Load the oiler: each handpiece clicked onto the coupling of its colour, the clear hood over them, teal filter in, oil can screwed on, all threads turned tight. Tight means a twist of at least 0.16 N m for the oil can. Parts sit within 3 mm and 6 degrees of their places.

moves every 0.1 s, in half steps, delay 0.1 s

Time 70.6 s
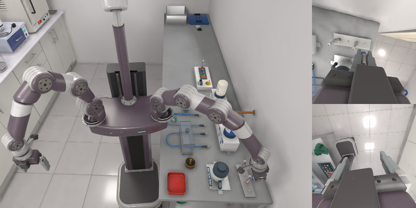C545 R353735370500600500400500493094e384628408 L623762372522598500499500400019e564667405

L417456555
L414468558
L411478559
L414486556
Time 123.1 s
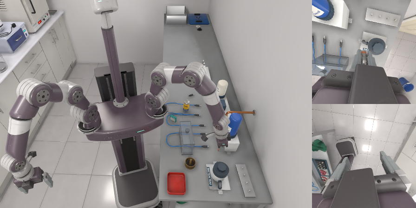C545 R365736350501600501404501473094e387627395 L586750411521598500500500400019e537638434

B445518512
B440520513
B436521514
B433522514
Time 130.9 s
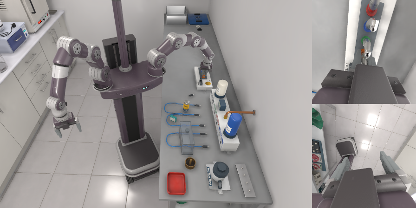C545 R378735424500600500408501462094e395628469 L602785622501598520600500496019e559681583

L499502502
L499506502
L499510502
L499516502
L499520502
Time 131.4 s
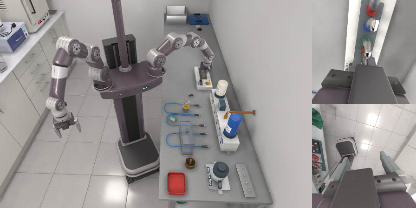C545 R378735424501600500408501462094e395628469 L602785622501598521600500496019e560681584

L499524502
L499530502
L499534502
L499538502
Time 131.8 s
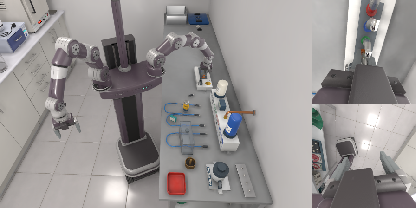C545 R377736423501600500408501462094e395628469 L602785622502598521600499496019e560682584

L499540502
L499542502
L499542502
L505504504500500500500
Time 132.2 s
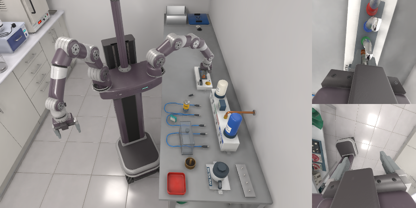C545 R377736423501600500408501462094e395628469 L602787622502598521600499496020e560684584

L502504501497500501500
hold
hold
hold
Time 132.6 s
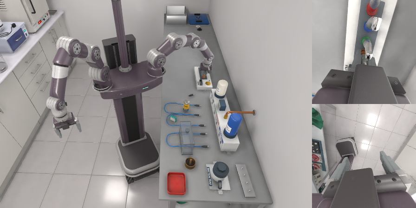C545 R378735424501600500408501461094e395628470 L602787622502598522600499496019e560682583

hold
hold
L500502500
L500498500
L501494498
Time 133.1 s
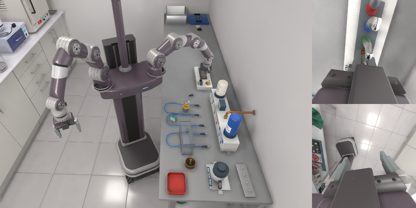C545 R378735424501600500408501462094e395628469 L602787622502598521600499496019e560682583

L501492498
L501490498
hold
hold
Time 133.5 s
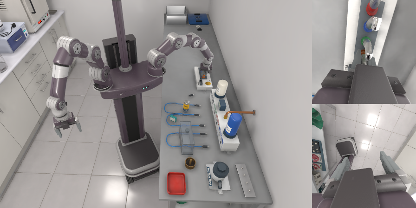C545 R378735424500600500408500462094e395628470 L602787622501598522600499496019e559682583

L498496499500500500500
hold
hold
R498502499
L498498499
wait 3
L498498499500500500512
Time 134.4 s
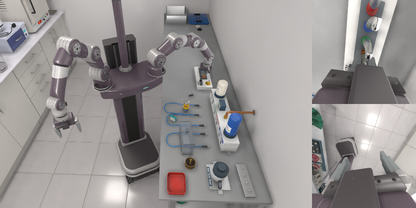C545 R378735424501600500408501462094e395628469 L602787622501598521600499496019e560682583

hold
L498496499
L499476497497500501500
L499450497
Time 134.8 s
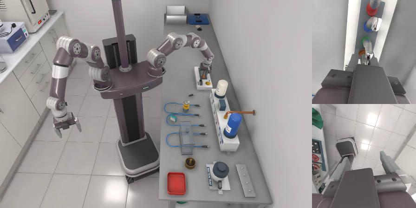C545 R378735424500600500408501462094e395628469 L602787622501598521600500496031e559681583

L500420500
L497398497500500500519
L492390479500506500500
L483396455497512501500
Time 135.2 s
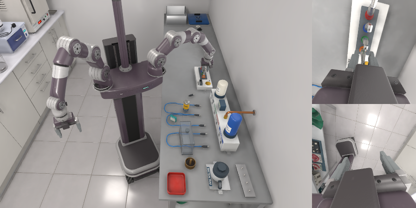C545 R378735424500600500408500462094e395628469 L603772622501598521600499496037e557670582

L471422421496518501500
L463452393496522501500
L458476379495526503500
L457486374495528503500
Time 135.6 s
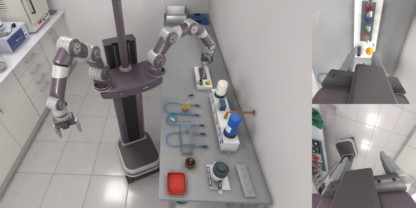C545 R378735424500600500408500462094e395628469 L598756608504598519599499484050e551652573

L457494374495528503500
L455498374494530504500
L455500374492532504500
L455500374492534504500
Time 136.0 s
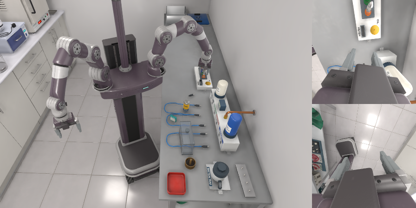C545 R378735424500600500408500462094e395628469 L589754578507599515592500461050e544641556

L455498376492536504500
L455498376494536504500
L457500374494536504500
L455500374492536504500
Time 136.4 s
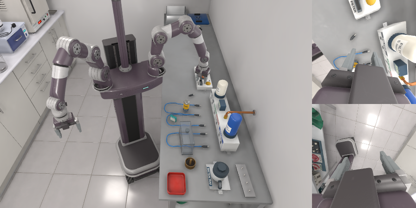C545 R378735424500600500408500462094e395628469 L581753556508599511582500442050e540638547

L455500374492536504500
L455500376494536504500
L455500376494536506500
L454500378494536506500
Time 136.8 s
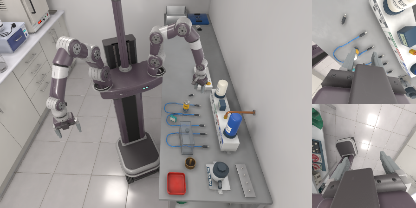C545 R378735424500600500408500462094e395628469 L572753526508600506562500421050e534636532

L456500376494536506500
L456498376494536504500
L455498376496534505500
L455498376496532505500
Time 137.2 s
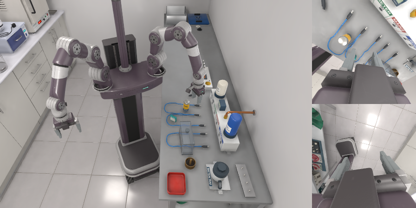C545 R378736424500600500408500462094e395628469 L565753504506600502543500410050e531636522

L455500376496530507500
L456500378496530507500
L457502381496528505500
L460504386497524503500
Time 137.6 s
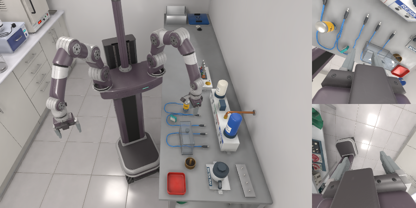C545 R378736424500600500408501462094e395628469 L555753475502600500520500402050e527640505

L465506402497518503500
L471508421497514503500
L480512445497510503500
L486514466497508501500
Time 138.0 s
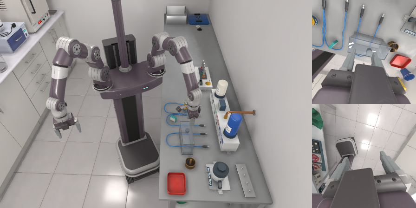C545 R378736423501600500408501462094e395628470 L548755456500600500507500400050e525646496

L492508485
hold
L499500502
hold
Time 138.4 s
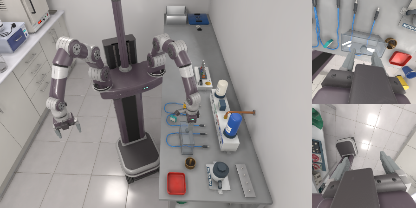C545 R378736424501600500408501462094e395628470 L547756452500600499505499400050e525647494

hold
L502498501
L499506502
L493524502502500501500
L489542501
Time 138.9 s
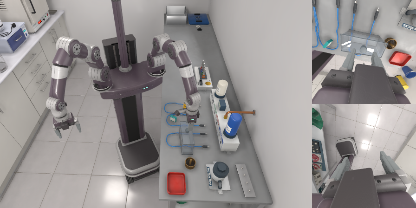C545 R378736424501600500408501462094e395628469 L547757452500600499505499400050e525647494

L492554499502502501500
L497552501
L499540504
L501524503
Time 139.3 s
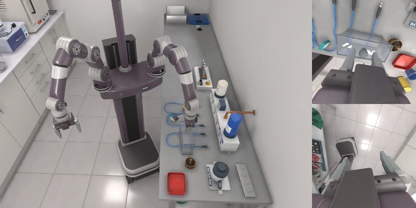C545 R378736423501600500408501462094e395628469 L545768452500600501504501400050e526656489

hold
hold
L499498502500500500460
L499500502500500500460
